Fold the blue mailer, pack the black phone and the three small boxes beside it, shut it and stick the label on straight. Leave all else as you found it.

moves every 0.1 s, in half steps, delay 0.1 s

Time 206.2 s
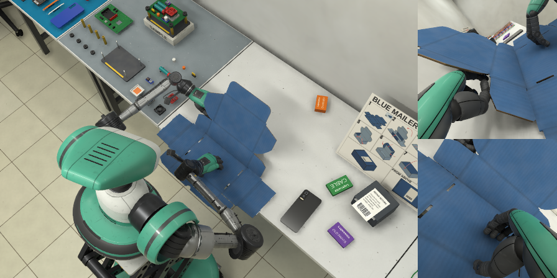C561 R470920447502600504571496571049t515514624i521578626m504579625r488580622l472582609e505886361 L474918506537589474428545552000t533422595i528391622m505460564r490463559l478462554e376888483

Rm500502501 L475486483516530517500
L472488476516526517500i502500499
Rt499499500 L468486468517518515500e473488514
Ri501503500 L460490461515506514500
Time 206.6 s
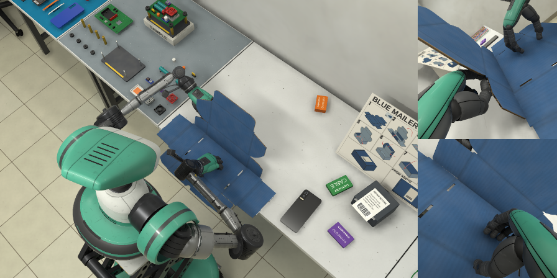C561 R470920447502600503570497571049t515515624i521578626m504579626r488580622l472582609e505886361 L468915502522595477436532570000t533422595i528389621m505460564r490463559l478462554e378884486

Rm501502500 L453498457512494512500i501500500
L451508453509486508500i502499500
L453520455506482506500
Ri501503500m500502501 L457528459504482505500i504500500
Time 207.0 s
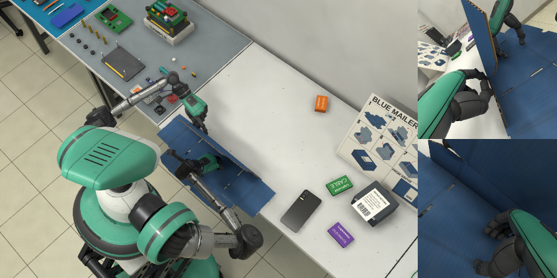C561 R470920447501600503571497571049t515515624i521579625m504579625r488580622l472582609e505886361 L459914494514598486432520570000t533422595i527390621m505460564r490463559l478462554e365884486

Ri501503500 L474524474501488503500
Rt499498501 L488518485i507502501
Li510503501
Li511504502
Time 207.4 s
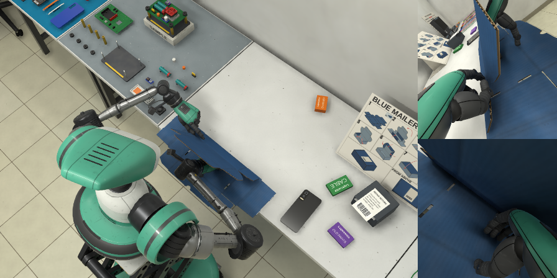C561 R470920446501600502571498571050t515515624i521580625m504580625r488580622l472582609e505886361 L454916490515598488424519563000t533422595i522387620m505460564r490463559l478462554e354885483

Ri501502501 Li512505502
Rt499497501
Rt499496501m500500502 Li513506502
Li514507502
Rm500500501
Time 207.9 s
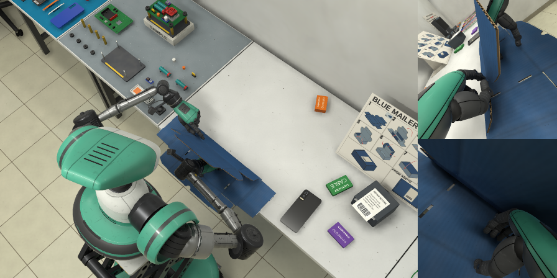C561 R470920446501600502571498571049t515516625i521580626m504580625r488580622l472582609e505886361 L454916490516598488424520562000t533422595i523388620m505460564r490463559l478462554e354886483

Rt500496500i500502500 Li513507502
hold
Li512507502
Rt501496500 L505504503501510503500i512507501
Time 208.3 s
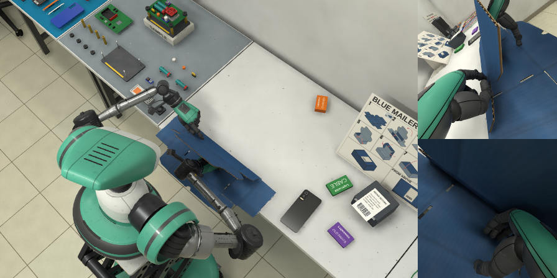C561 R469920446501600502571498571050t514515624i522579626m504579625r488580622l472582609e504886361 L454916490516598488424520562000t533422595i526389621m505460564r490463559l478462554e354886483

L519490523498514499500i513507501
L526490546494516494500i512507501
Rt502497501i499503500 L521504565490510489500
Ri499504500 L508516571488500485500i503504501
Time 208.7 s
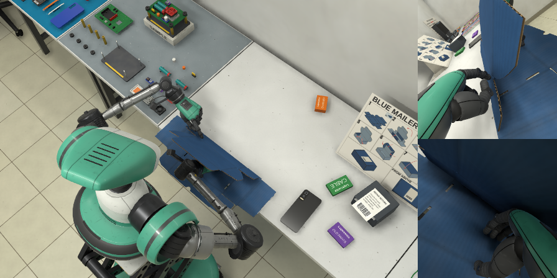C561 R469920446501600503570497571050t514513624i522578625m504578625r488580622l472582609e504886361 L457915493517597484428523565000t533422595i537393622m505460564r490463559l478462554e360885485

L490522566490490487500i501502500
Rt503499500m500503501 L472524558493482489500i499500500
Ri499505501m500504502 L457522551494474491500i498499500
Ri499506501 L451516526498464496500i497498500
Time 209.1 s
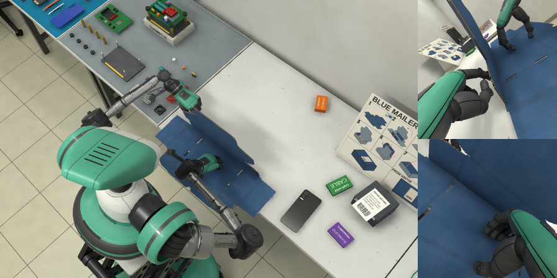C561 R470920447501600502570498571050t514513625i521578625m504578625r488580622l472582609e505886361 L455918506527594478427535559000t533422595i539396622m505460564r490463559l478462554e361886484

Rm500504502 L450508490501452503500i497498500
L457498452503446507500i497498499
Rt504500501m500505502 L464490424502446508500i497498499
L481486413502446508500i497498499
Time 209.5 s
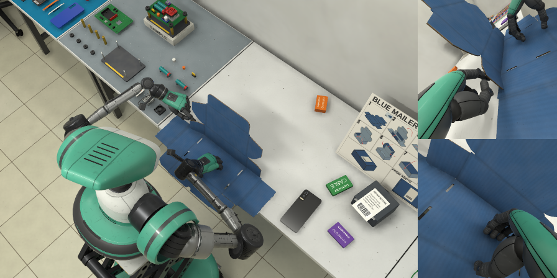C561 R469920446501600502570498571050t514513624i521578625m504578625r488580622l472582609e505886361 L445920506532594487412534534000t533422595i535393622m505460564r490463559l478462554e342886477

Ri499506501 L500484413501448510500
Ri499506500 L519484420500448512500i498498500
Rt505499500i499506500m500505501 L534486429499448513500i497498500
L549492443498446511500i497498500
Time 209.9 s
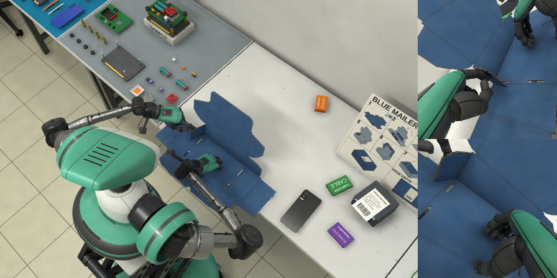C561 R469920446501600502570497571049t514514625i521579626m504579625r488580622l472582609e505886361 L444917489527596500404527500000t533422595i530392622m505460564r490463559l478462554e327880471

L562500453498448508500i498497499
Rm500505502 L569512465499454506500i500496499
L572526479500462504500
L557530491499474502500i502498499
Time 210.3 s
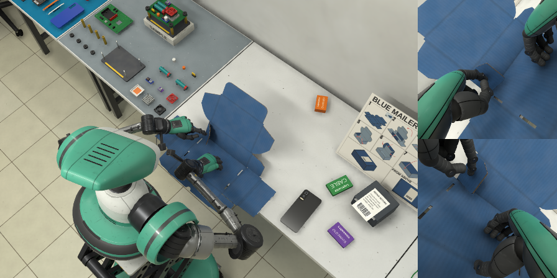C561 R469920446501600502570498572050t514514624i521580625m504579625r488580622l472582609e505886361 L454916479521598507408522467000t533422595i527390622m505460564r490463559l478462554e341897462

L533520497i502499499
Rt505499501 L497500505501502503500
L467478512500516504500
Rt506499500 L448468524499526506500i501500500
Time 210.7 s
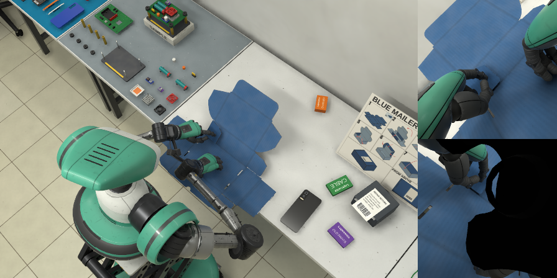C561 R469920446501600502570498572050t514514624i521580625m504579625r488580622l472582609e505886362 L460919478519598509412521457000t533422595i529388620m505460564r490463559l478462554e349902458

Ri500504501m500506502 L443468535498532508500i501501500
Rt506499500 L443474547496536510500i500502501e442434551
L447478556498538508500e446428549
R504514498 L442484549502540504500e440426533
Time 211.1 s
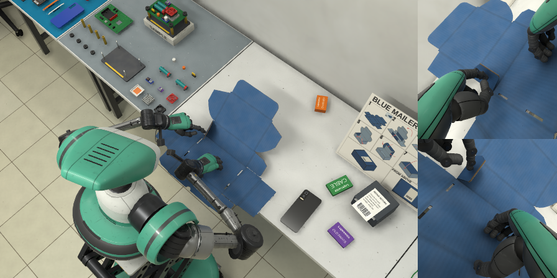C561 R469920446501600502570498572050t515514624i521580626m504579625r488580622l472582609e505886361 L449913484516599505404517475000t533422595i530389621m505460564r490463559l478462554e337891468

R504496498i500503500 L436488524514544497500e424424509
R514478504496494502500 L432490500521548492500e419430483
R528464515499480502500t498500500i500499500m499504501 L432486489525550490500e428446465
R543458522499466502500t496501500i500497500m500497499 L445488490520540491500e450470462
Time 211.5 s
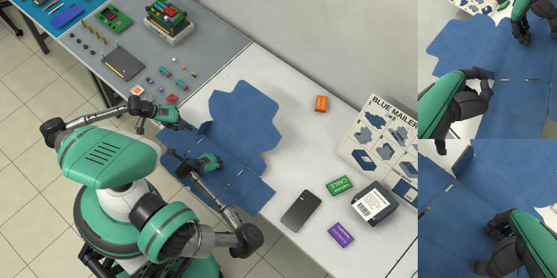C561 R470919446500600500569500572055t520513625i521583626m504584627r488580622l472582609e505886362 L436910490519598508402518506000t533422595i529390621m505460564r490463559l478462554e323877470

R553464525497458501500t495501500m500495499 L471496494510522495500
R559464529500454500500m500495499
R560464532502452501500
R548470525502462501500
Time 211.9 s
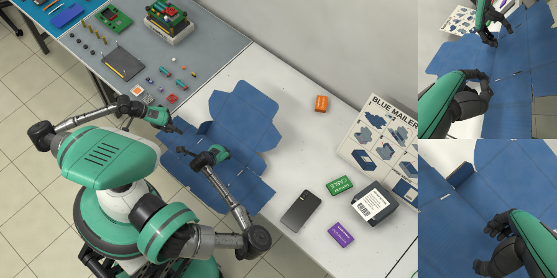C561 R480911451500600499547500588051t515514625i521580626m504580626r488580622l472582609e512877358 L430908488525596513406521526000t533422595i529390621m505460564r490463559l478462554e316873465

R525482513
hold
hold
R500502500500500500500
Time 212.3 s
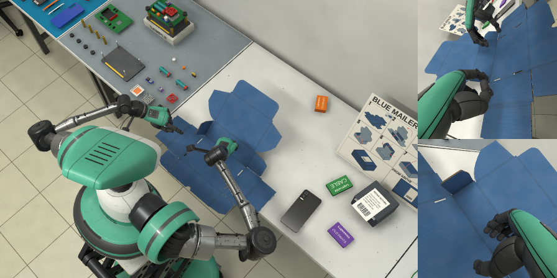C561 R486907455500600500532500595051t515514625i521580626m504579626r488580622l472582609e514873356 L430908488525596513406521526000t533422595i529390621m505460564r490463559l478462554e317873465

hold
hold
B499500500
B491500500
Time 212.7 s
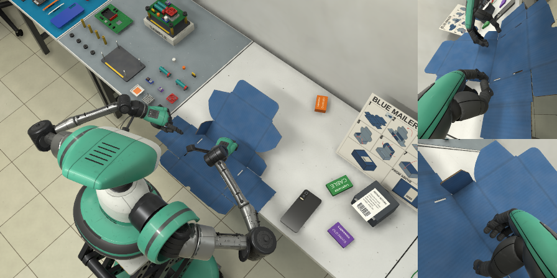C561 R486907455500600500532500595051t515514625i521580626m504579626r488580622l472582609e514873355 L430908488525596513406521526000t533422595i529390621m505460564r490463559l478462554e317873465

B476499500
B460498501
B448497501
B444496501
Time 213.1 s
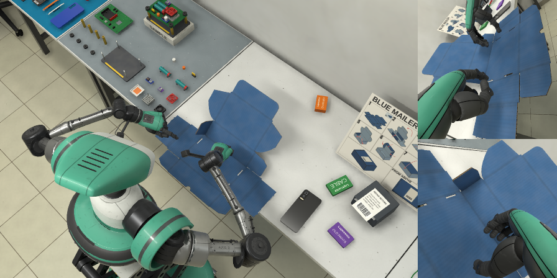C561 R479907448500600499532501595050t515514625i521580626m504579626r488580622l472582609e509873349 L423909481524596512406521525000t533422595i529390621m505460564r490463559l478462554e311873459

B448496501
B459497501
B474499500
hold
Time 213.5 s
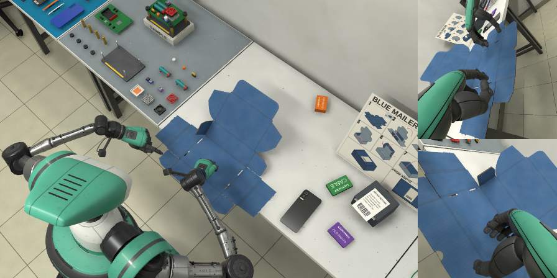C561 R465906432501600500531500595050t515514625i521580626m504579626r488580622l472582609e496873334 L409908465525596513406521525000t533422595i529390621m505460564r490463559l478462554e297873443

hold
hold
hold
hold
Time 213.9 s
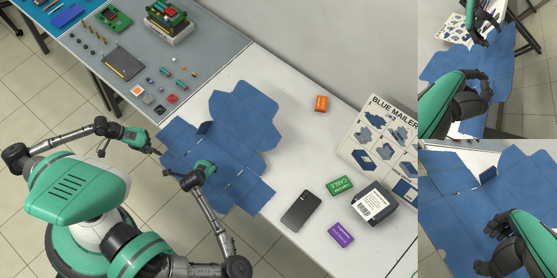C561 R465907432500600500531500595050t515514625i521580626m504579626r488580622l472582609e494873332 L409908465524596513405521525000t533422595i529390621m505460564r490463559l478462554e296873441

hold
hold
hold
R515506518500480500500t500495500i500504500m500505500r500505500l500504500 L512510484514512499500
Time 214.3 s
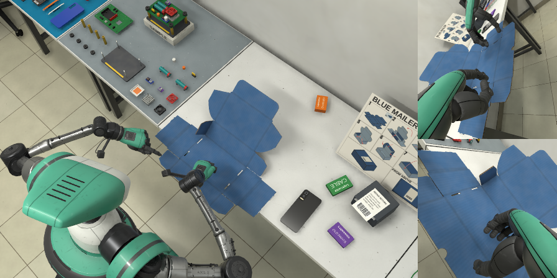C561 R465907431500600500531500595050t515514625i521580626m504579626r488580622l472582609e494873332 L409908465525596513406521525000t533422595i529390621m505460564r490463559l478462554e296873441

R525512536500458500500t500489500i500510500m500511500r500510500l501507500 L524518465530524497500
R534514547500446500500t500488500i500511500m500512500r500512500l501508499 L533522454538532495500
R533514549501444503500i500508499m500508499 L533522454536532494500
R533514549502446501500l500504499 L533520454535532496500
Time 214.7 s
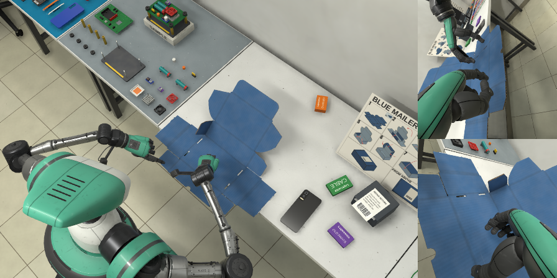C561 R470909438501600499504501600071t515504625i521590626m504590626r488590622l473590609e494872334 L414912459529592527411515544000t533422595i529390621m505460564r490463559l478462554e297872444

R533514549502446501500r500501500 L531520453535532496500
R534514547502446501500 L533524454535530496500
R534512547502446501500 L534532455532526494500
R534514547502446501500 L534550464523516493500
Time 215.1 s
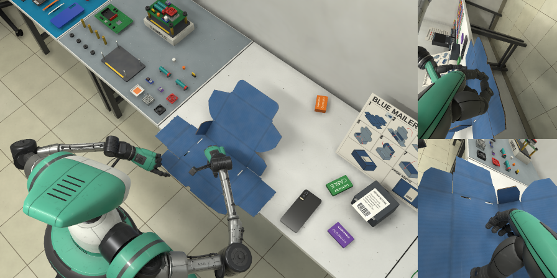C561 R476912448500600499467501594075t515502625i521592625m504592625r488593622l472593608e494870342 L421916450538583542423503564000t533422595i529390621m505460564r490463559l478462554e301875447

R530516547502448501500 L531566477513506494500e524560461
R521524531502464501500 L530564490506502494500e524552465
R509532515501482498500 L532544498
R503538502501494498500 L521522501
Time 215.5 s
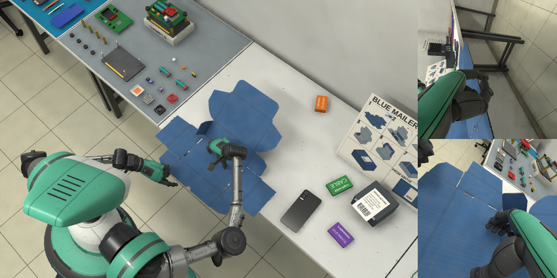C561 R481916456499600499441500581075t515501625i521592625m504592625r488593622l472594608e490869355 L428928447543577547427500568000t533422595i529390621m505460564r490463559l478462554e307886441

R500538500
R501526498
hold
R502520497m500502501 L501502503500500500500
